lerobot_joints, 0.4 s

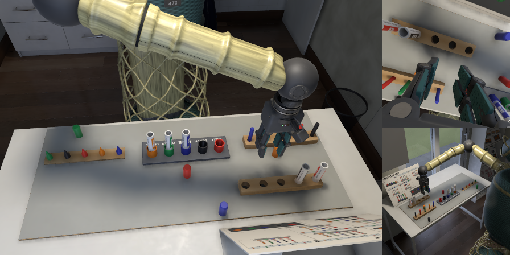R joints 106 14 67 86 108 73 -102, 780 98 148, -2 0 -100, -20 -98 1, 39. Torso joints 661. Camera 1171 -267 781, -61 22 -76, 32 95 2
{"j1.pos": 105.5, "j2.pos": 13.6, "j3.pos": 67.1, "j4.pos": 86.0, "j5.pos": 108.0, "j6.pos": 73.3, "j7.pos": -101.9, "grip.pos": 35, "t1.pos": 661.0}

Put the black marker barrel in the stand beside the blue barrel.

{"j1.pos": 101.6, "j2.pos": 4.2, "j3.pos": 68.2, "j4.pos": 70.8, "j5.pos": 108.7, "j6.pos": 74.9, "j7.pos": -106.6, "grip.pos": 35, "t1.pos": 661.0}
